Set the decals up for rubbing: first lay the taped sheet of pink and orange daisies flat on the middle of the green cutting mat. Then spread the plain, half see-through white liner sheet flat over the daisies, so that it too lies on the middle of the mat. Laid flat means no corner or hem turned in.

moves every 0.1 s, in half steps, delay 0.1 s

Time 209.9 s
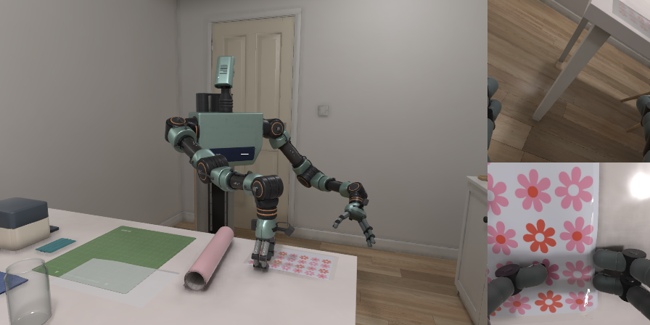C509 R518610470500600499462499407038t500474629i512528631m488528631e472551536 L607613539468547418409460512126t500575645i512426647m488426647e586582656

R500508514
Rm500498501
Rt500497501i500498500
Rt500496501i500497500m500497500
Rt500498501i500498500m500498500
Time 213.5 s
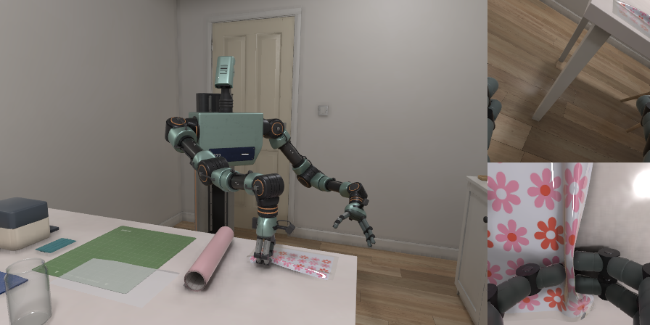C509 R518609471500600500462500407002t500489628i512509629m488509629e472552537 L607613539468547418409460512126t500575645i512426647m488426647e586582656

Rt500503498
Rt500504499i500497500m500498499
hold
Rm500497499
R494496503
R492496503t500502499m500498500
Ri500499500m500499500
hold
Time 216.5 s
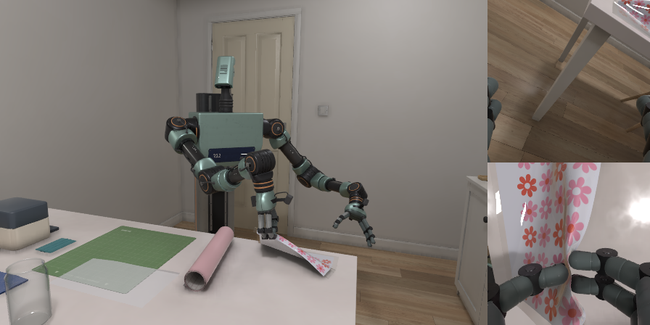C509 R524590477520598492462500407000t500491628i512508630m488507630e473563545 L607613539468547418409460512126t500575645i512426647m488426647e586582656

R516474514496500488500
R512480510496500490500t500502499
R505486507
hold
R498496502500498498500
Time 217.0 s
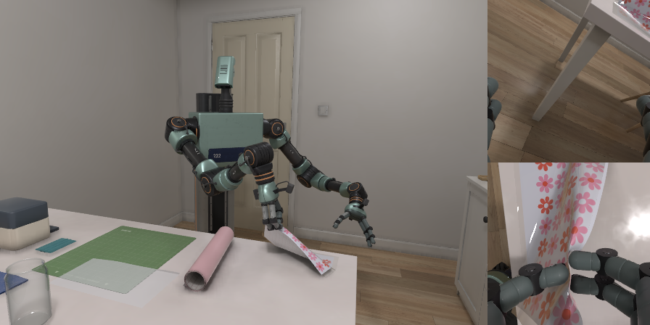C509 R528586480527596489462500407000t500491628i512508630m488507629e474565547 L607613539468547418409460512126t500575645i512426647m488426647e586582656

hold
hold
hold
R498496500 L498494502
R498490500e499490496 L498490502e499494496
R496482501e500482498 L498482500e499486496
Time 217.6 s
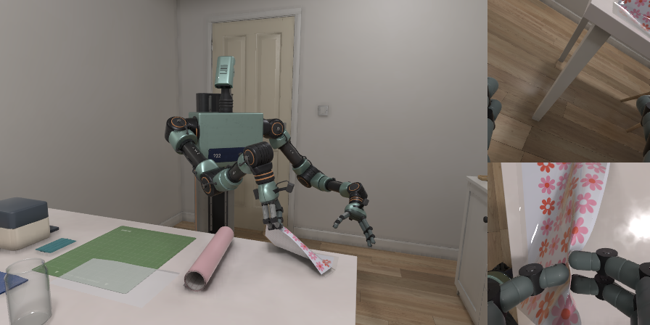C509 R528585480528595489463500407000t500491628i512508630m488507629e474564547 L607613539468547418409460512126t500575645i512426647m488426647e586581656

R496474503e500474498 L498474500e497478494
R496468503e500468498 L496466501e499472496
R498462502i500498500e500462498 L496462503e499466496
R498456500e500456498 L498458502e499460496
R498448500e501450496 L500450500e501456496
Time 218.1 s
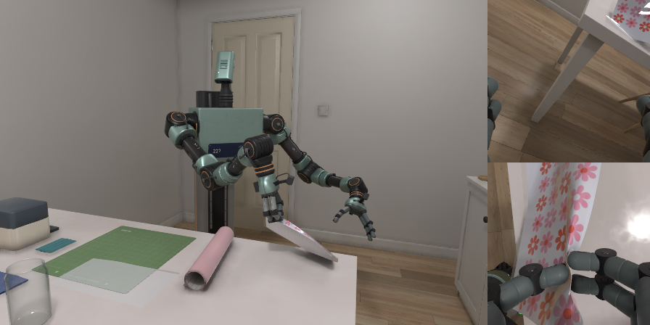C509 R528577480528595489463500407000t500492628i512507630m488507630e474556547 L607605539468547418409460512126t500575645i512426647m488426647e586573656

R496446501m500498499e501450496 L498444500e504456497
R496448501t500502499e501452496 L498446500e502456500
R496454501e500454498 L498454502e500458498
R498454502e500454498 L496454503e499458496
R498456502e500454498 L496454501e499458496
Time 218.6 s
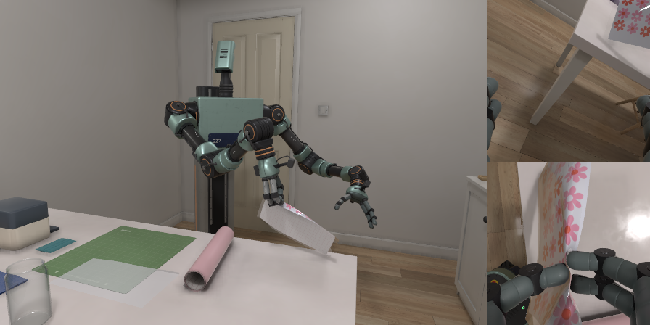C509 R528565480528595489463500407000t500492628i512506630m488507630e474544546 L608592539468547418409460512126t500575645i512426647m488426647e586561656

R498454502m500498500e500454498 L498454500e499458496
R496454501e500454498 L498454500e499458496
R496454501e499452496 L498452500e499458496
R496456501e500454498 L498456500e499460496
R498456502i500498499e500454498 L496454503e499458496
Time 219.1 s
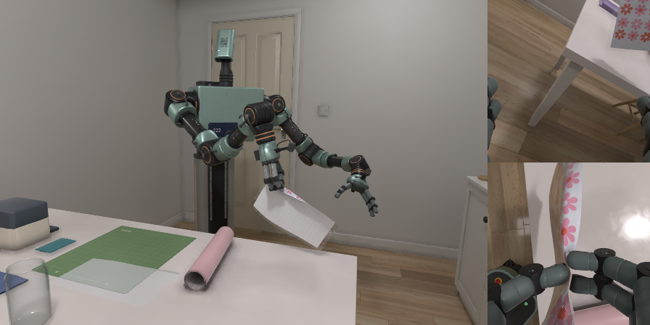C509 R528553480528595489463500407000t500492628i512507630m488506630e474532546 L607581539468547418409460512126t500575645i512426647m488426647e586549656

R498456502e500454498 L496454503e497458496
R498454502e500454498 L498454502e499458496
R496454501t500502499e499454496 L498454500e499460494
R496456501e499454496 L498456500e499460494
R496454501e500454498 L496454501e499458496
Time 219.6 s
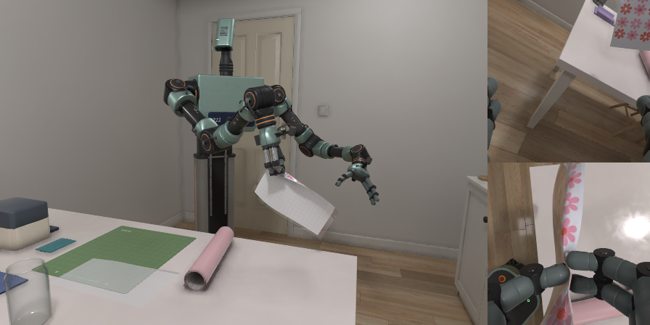C509 R528542480528595489463500407000t500492628i512506630m488506630e474521546 L608569539468547418409460512126t500575645i512426647m488426647e586538656

R498456502e500454498 L496454501e499458496
R498452502e502452498 L498452502e499458496
R496454503e500454498 L498454502e499458496
R496454501e499454496 L498456502e499458496
R496456501e499454496 L496454501e499458496
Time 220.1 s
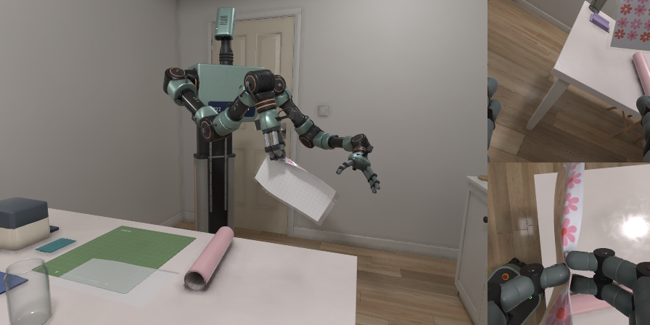C509 R528530480528595489463500407000t500492628i512506630m488506630e474509547 L608558539468547418409460512126t500575645i512426647m488426647e586526656

R496458501e500454498 L496456501e499460494
R496454501e500452498 L498452500e499456496
R496452503e500452498 L498452500e499456496
R498454502e502454498 L496452503e499458496
R498454502e502454498 L496454503e499458496
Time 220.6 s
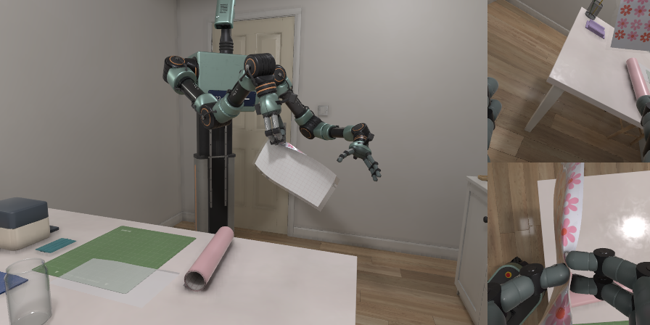C509 R528518480528595489463500407000t500492628i512506630m488506630e474498547 L607546539468547418409460512126t500575645i512426647m488426647e586515656

R496456501e499454496 L498456502e499460494
R496454501e499454496 L498454500e499460494
R496456501e500454498 L496454501e499460494
R496456503e500454498 L496456501e497460494
R496454503e500454498 L496454503e499458494
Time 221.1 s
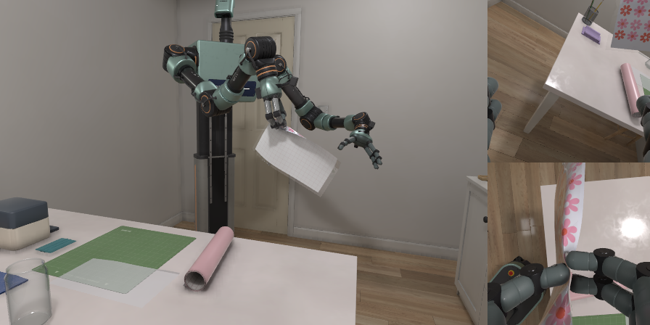C509 R528507480528595489463500407000t500492628i512506630m488506630e474486547 L607535539468547418409460512126t500575645i512426647m488426647e586503656

R496452503e501452496 L498452502e499458496
R498454500e501452496 L498452502e499458496
R498454500e499452496 L496454501e499458494
R496460503e500456498 L496460501e497462492
R496466503e498460500 L496464501e495462493
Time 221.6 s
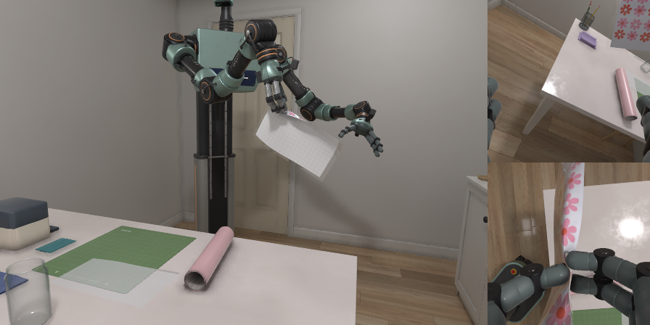C509 R528496480528595489463500407000t500492628i512506630m488506630e474475547 L607524539468547418409460512126t500575645i512426647m488426647e586492656

R496474503e498466500 L498472500e495468493
R496480501e500476498 L498480502e497480494
R496488501e499486496 L496486503e499490496
hold
hold
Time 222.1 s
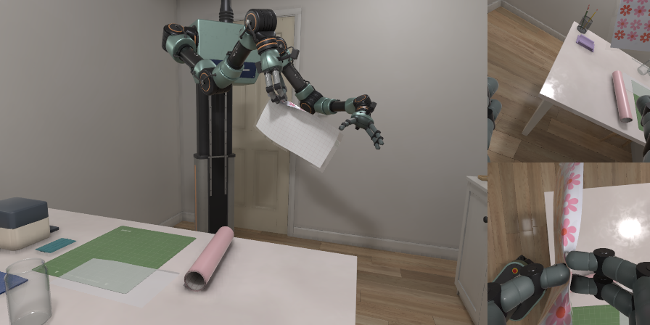C509 R528491480528595489463500407000t500492628i512506630m488506630e474470547 L607519539468547418409460512126t500575645i512426647m488426647e586487656

hold
hold
R490500502500494500500
R484506499500488500500
R473514494500476498500
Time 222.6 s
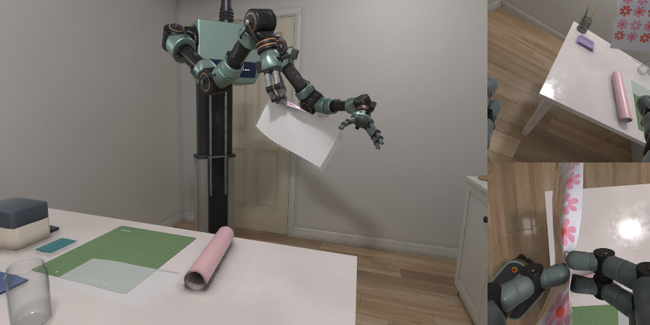C509 R527492479528595490467500406000t500492628i512506630m488506630e473471546 L607518539468547418409460512126t500575645i512426647m488426647e586487656

R462520492499466496500
R453528487499456496500
R449532486497450496500
R445534486497446496500
R442536489499446496500
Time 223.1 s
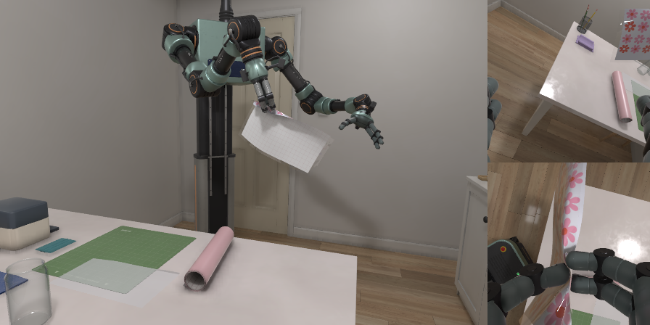C509 R516500476532595501506499400000t500492628i512506630m488506630e462474541 L607518539468547418409460512126t500575645i512426647m488426647e586487656

R438536490501446496500
R434538490502446498500
R432536493500446498500
R428538493500446498500
R424540494502446498500
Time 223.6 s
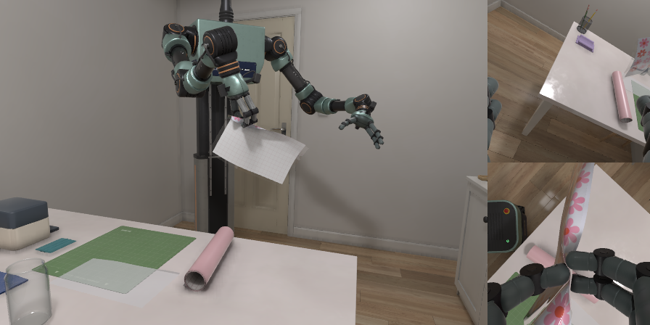C509 R499510474530594517552499415000t500492628i512506630m488506630e450474535 L607518539468547418409460512126t500575645i512426647m488426647e586487656

R426538494502446500500
R428538495500446500500
R428538495500444498500
R427536498502446500500
R425534498504446499500
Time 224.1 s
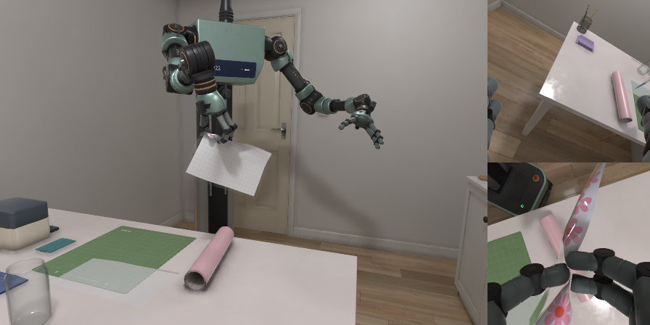C509 R480521473519593532586499450000t500492628i512506630m488506630e443470530 L607518539468547418409460512126t500575645i512426647m488426647e586487656

R425530502504446501500
R424530504505446503500
R422526508507446505500
R423524510509446507500
R423522510509446507500
